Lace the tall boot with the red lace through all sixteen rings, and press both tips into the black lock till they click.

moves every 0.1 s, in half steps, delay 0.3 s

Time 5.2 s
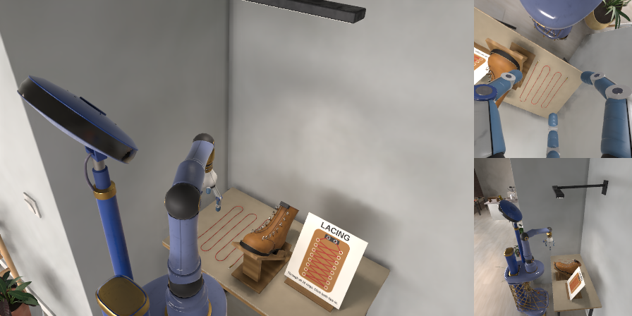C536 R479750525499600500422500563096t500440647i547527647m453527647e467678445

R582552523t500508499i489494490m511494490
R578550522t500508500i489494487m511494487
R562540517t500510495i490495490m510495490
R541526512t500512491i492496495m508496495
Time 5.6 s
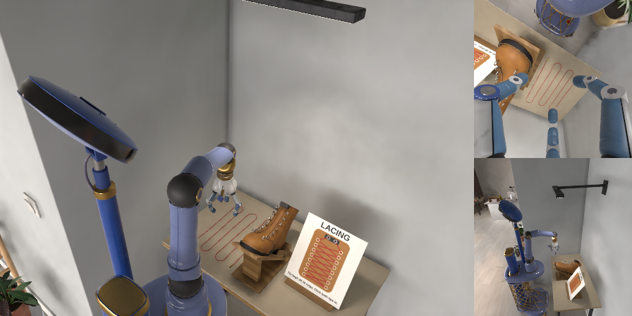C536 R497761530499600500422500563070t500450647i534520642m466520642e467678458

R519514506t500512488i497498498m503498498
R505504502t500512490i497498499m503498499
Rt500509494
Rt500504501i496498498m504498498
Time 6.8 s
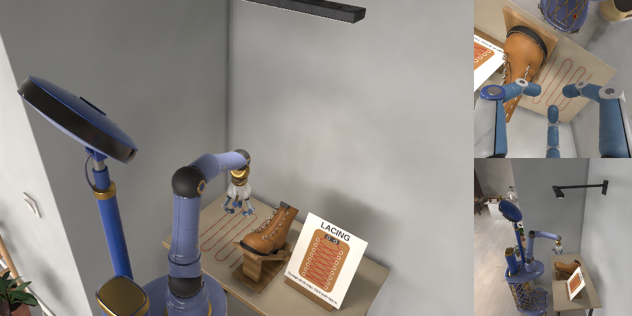C536 R505769534500600500427500568031t500475633i520512633m480512633e468680466

R452560533500578500500e476514544
R463570525501576498500t500501500i499500500m501500500
R476584515500566496500t500501499i496498498m504498498
R490594507500558496500t500502500i500499500m500499500
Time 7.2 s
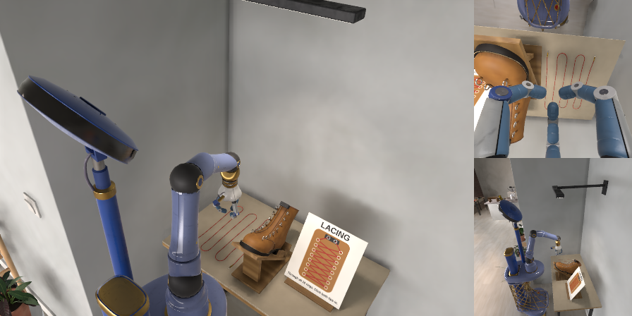C536 R495779541500600500469500595020t500481633i515509633m485509633e464682474

R497600501500556496500t500501500i501500500m499500500
R500602500502556495500i501501501m499501501
R501602498502554495500
R502600496500554496500
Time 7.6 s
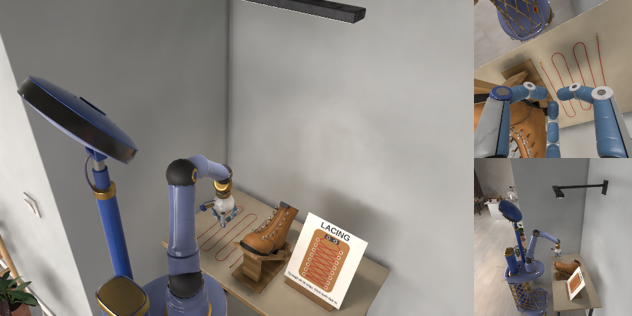C536 R492802543503600498520502598017t500483633i514508632m486508632e460688487

R507594494500552496500
R511584490502544496500e492546556
R515564485502526496500
R519546482
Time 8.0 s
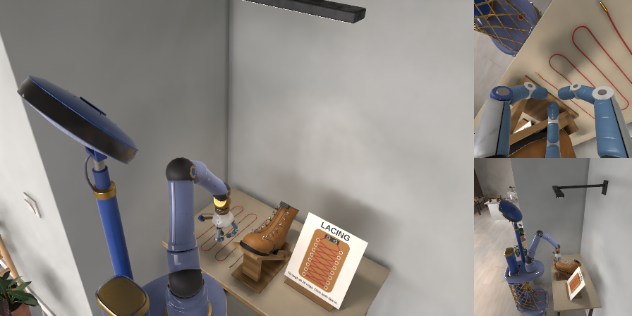C536 R492821543505600495553501585018t500483633i514509633m486509633e458698501

R522540481
R525536478
R527534479
R525532478
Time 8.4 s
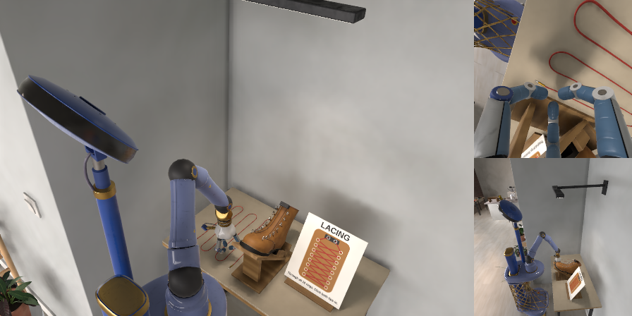C536 R496832539506600495563500578018t500483633i514509633m486509633e460704508

R525530478
R521522483
R510512492
hold
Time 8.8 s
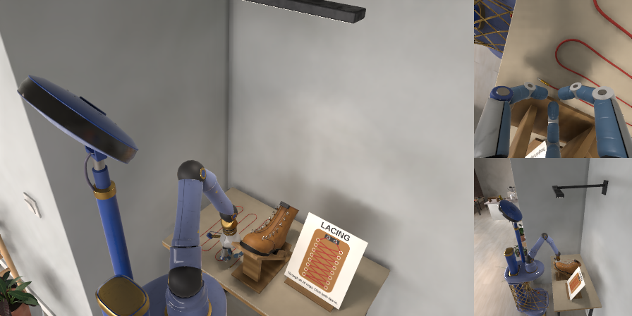C536 R502840534506600495562500578018t500483633i514509633m486509633e467707511

hold
hold
hold
Rt500502502
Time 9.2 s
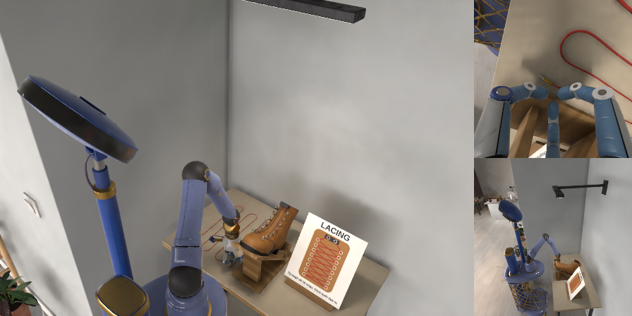C536 R503841534506600496562500578018t500483633i514509633m486509633e469708511

Rt500504504
Rt500506501
Rt500510496
Rt500510495
Rt500510495
Rt500510494
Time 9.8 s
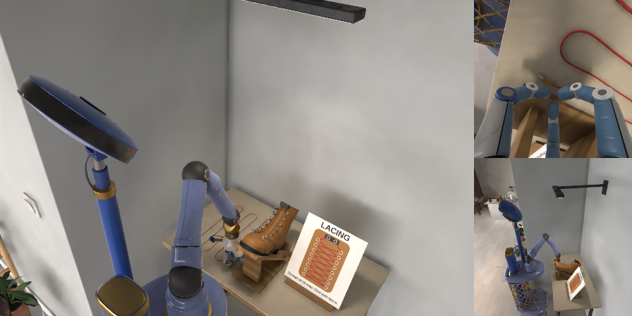C536 R503841534506600496562500578015t500487635i514509633m486509633e469708511

Rt500509494
Rt500509494
Rt500509493
Rt500508493
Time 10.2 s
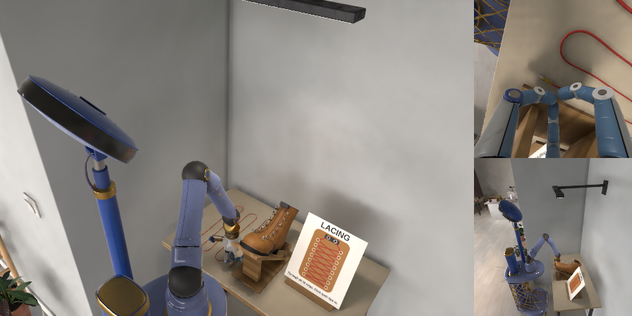C536 R503841534506600496562500578007t500500628i514509633m486509633e468708511

Rt500508493
R501500498500502500500t500508492
R497506497500506500500t500507492
R494512495500510500500t500507492
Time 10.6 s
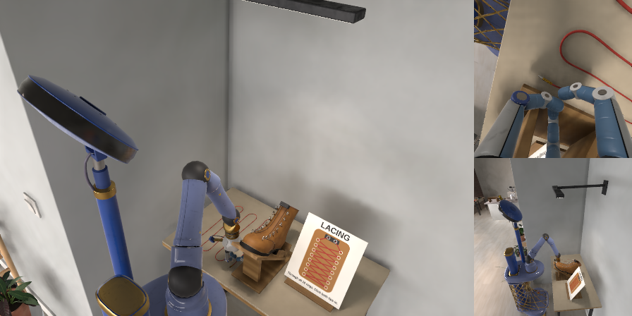C536 R503841534506600496562500578014t500511620i514509633m486509633e469708511

R489518495501514498500t500507492
R487520494501516498500t500506491
R488518492500512500500t500506491
R493512497500510500500t500505493
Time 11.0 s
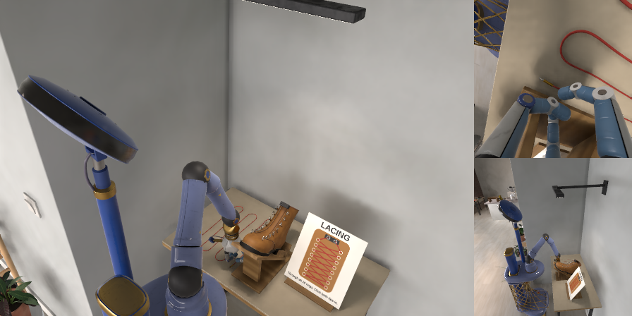C536 R502843533506600495566500575020t500520610i514509633m486509633e468709513

R496506498
hold
Rt500501501
Rt500500501
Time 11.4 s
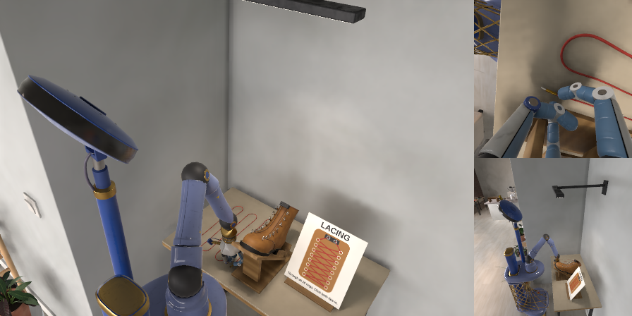C536 R500846532506600495573499568024t500527600i514509633m486509633e467711514

Rt500499499
R500502500t500499500
Rt500499499
R500502500t500500498
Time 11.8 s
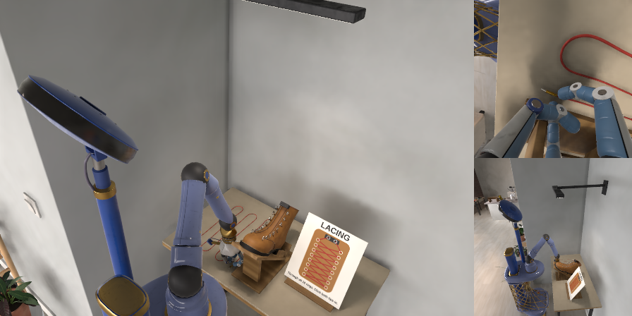C536 R500847532506600495573499568025t500528600i514509633m486509633e467711514

R500502500t500500498
R500504500
R500504500t500500501
R500504500
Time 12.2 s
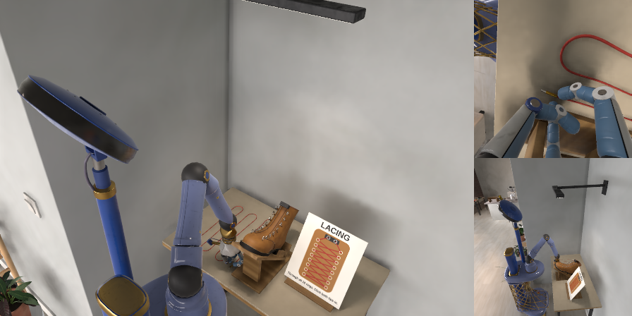C536 R500847532506600495573499568025t500527598i514509633m486509633e468712514

Rt500501502
R500502500
R501502498t500500499
R501504498t500499499
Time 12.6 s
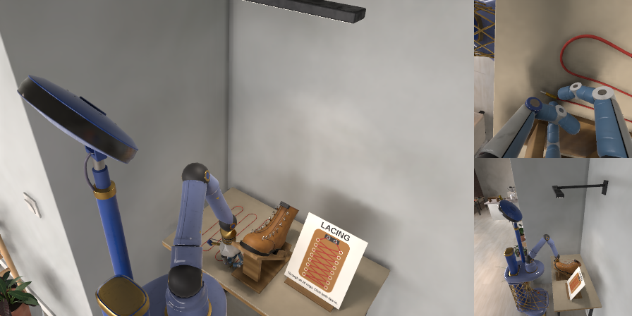C536 R500848532506600495573499568025t500527599i514509633m486509633e468712515

R500500500
Rt500499499
Rt500500499
hold
Rt500501501
hold
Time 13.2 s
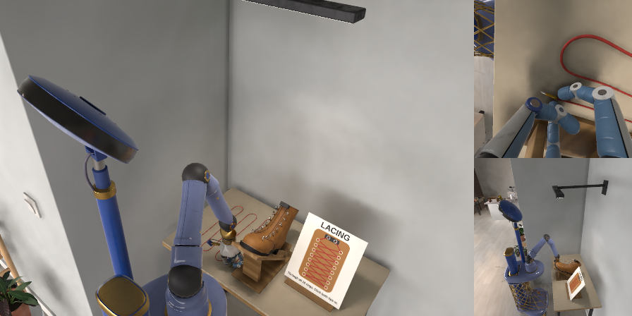C536 R500848532506600495573499568024t500527598i514509633m486509633e468712515

Rt500501502i497498501m503497501
Rt500500501i497497501
Rt500499499i496497500
Ri495497499m504497500
Ri495497498m504497499
Rt500500499i495497498m504497499
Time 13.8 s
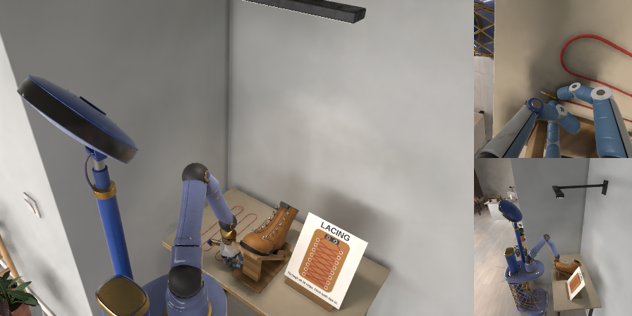C536 R500848532506600495573499568021t500528599i512507634m488507634e468712515

Ri495497497m503498499
Ri495497497
Rt500500501i495497497m502499499
Rt500500502i495498498m503498500
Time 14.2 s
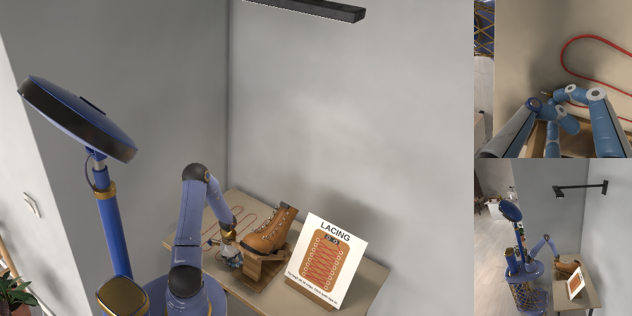C536 R500848532506600495573499568014t500527598i507504632m491505633e468712515

Rt500501502i495498497m503498499
Ri495498497
Rt500500498i494498496m504498498
Rt500499499
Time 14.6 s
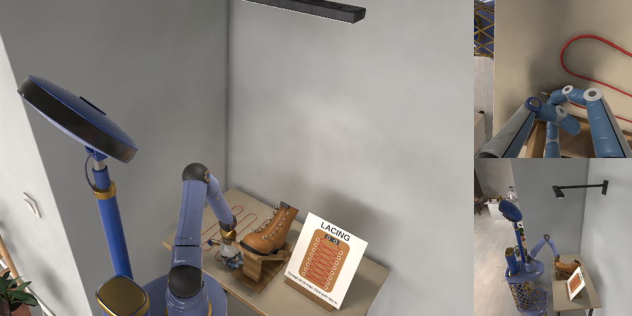C536 R500848532506600495573499568011t500527599i505502631m492503634e468712515

Rm504498499
Rt500499499
Rt500492512i500502501m504501499
R500494500t500467532i505505501m499505498
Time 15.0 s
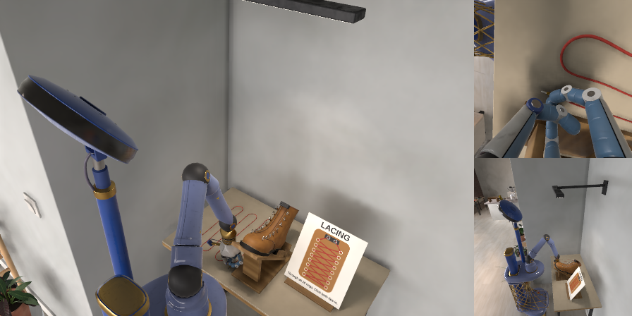C536 R500848532506600495573499568011t500527598i504500631m492502633e468712515

R500490500t500463531i507506501m497506499
R501492498t500469522m496504499
R501496498
hold
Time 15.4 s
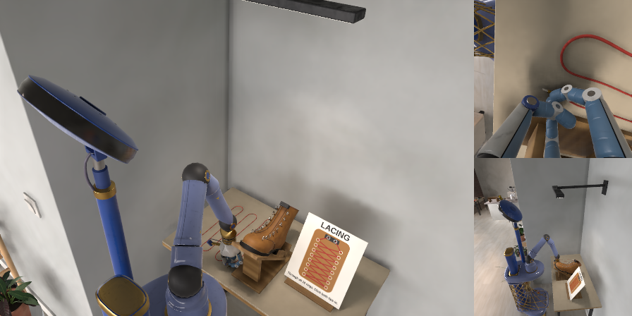C536 R500847532506600495573499568002t500510619i507503632m492504633e468712514

Rt500498501i500501500
hold
R500500500500496500500
R501498503500488500500
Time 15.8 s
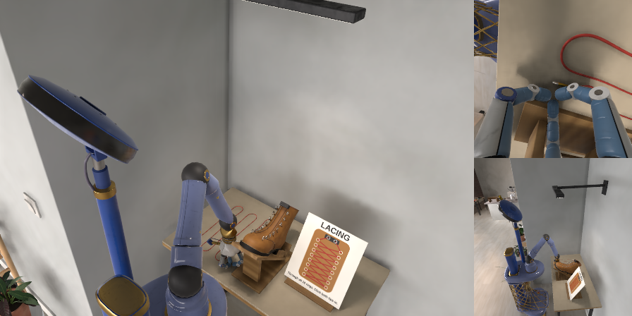C536 R500847532506600495573499568010t500487633i512506633m489507633e468711514

R503496503499480502500
R505494504499468502500
R506494505497460501500
R506494505497458503500
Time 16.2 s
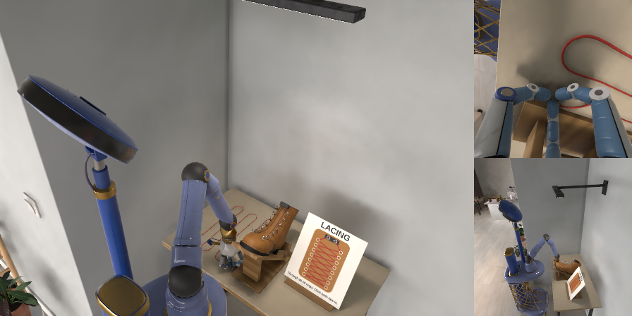C536 R500846533506600495569499573010t500487633i511506633m488507633e469711514

R506496505497464503500
R505496502499474502500
R502498501500484500500
hold
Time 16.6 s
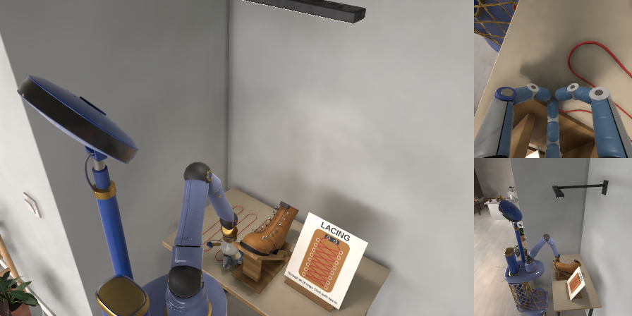C536 R501845534506600495546502589010t500487633i511506633m488507633e471710513

hold
Rt500503503
Rt500504503
Rt500509497
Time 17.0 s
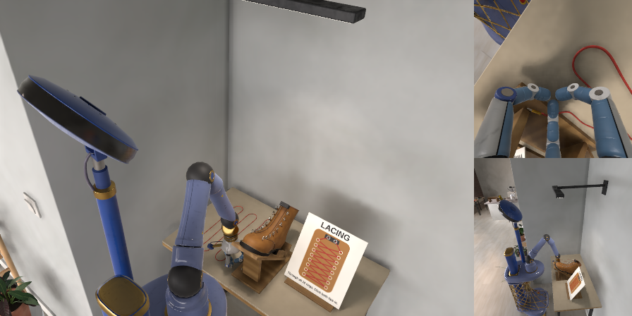C536 R502845534506600495537502593010t500487633i511506633m488507633e472710512

Rt500510495
Rt500510494
Rt500510494
Rt500509494
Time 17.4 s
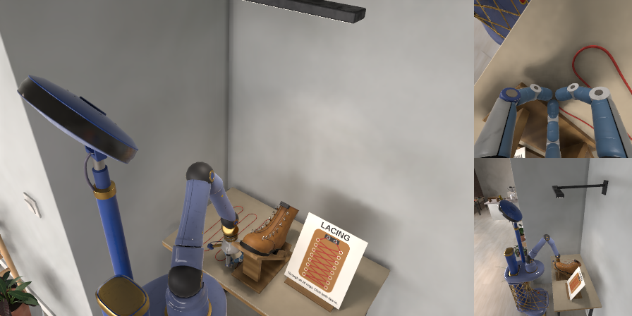C536 R502845534507600495537502593006t500493633i511506633m488507633e472710512

Rt500509493
Rt500509493
Rt500509493
Rt500508492
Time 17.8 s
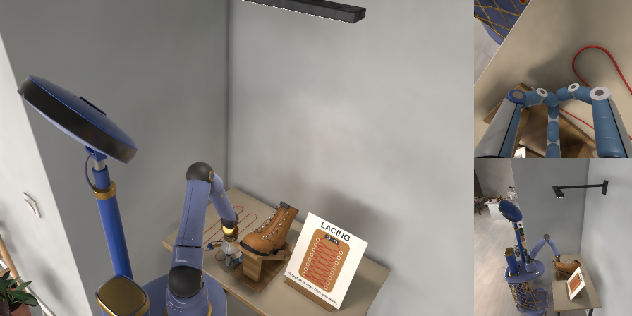C536 R502845534507600495537502593006t500504627i512508633m488508633e472710512

Rt500508492
Rt500508492
Rt500507492
Rt500507491
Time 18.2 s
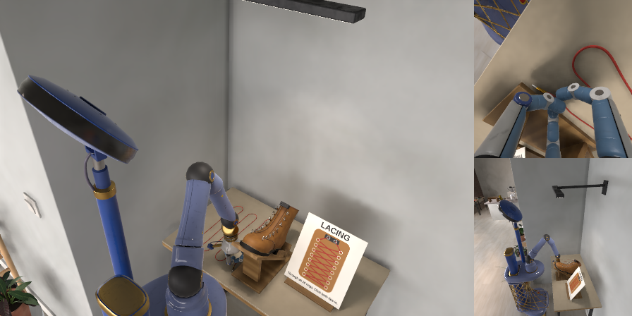C536 R502845534507600495537502593011t500514619i512507633m488507633e472710512

Rt500506491
Rt500506491
Rt500504493
Rt500502495
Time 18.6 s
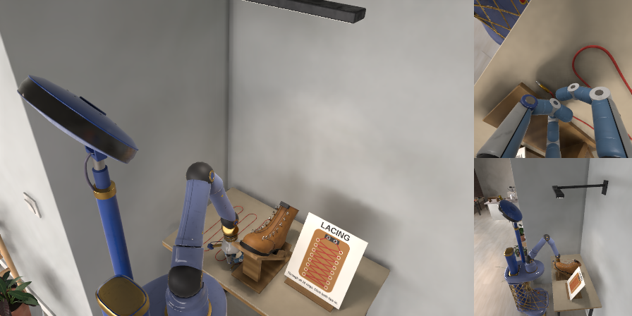C536 R502845534507600495537502593017t500523609i512507633m488507633e472710512

hold
Rt500500499
Rt500500501
Rt500500501
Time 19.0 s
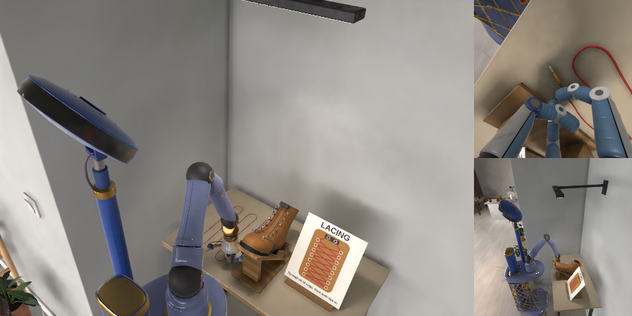C536 R502845534507600495537502593021t500528600i512507633m488507633e472710512

Rt500499499
hold
hold
Rt500500498
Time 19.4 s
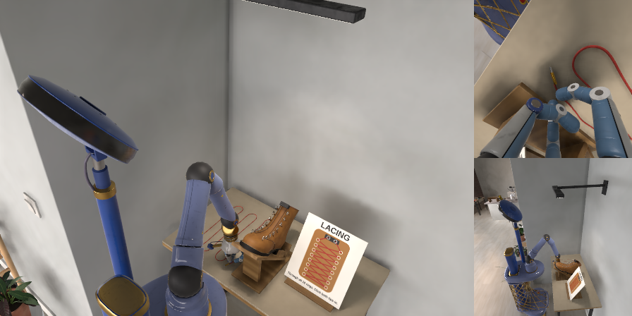C536 R502845534507600495537502593020t500527601i512507633m488507633e472710512

hold
Rt500501500
hold
hold
